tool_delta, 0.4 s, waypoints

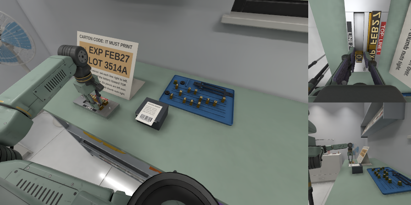R -285 448 421, 0 100 0, 44 0 90, 24. Base. Head 21 46. Camera 1319, 0 73 69, 100 0 0

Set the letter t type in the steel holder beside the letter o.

R482510449 B500500500
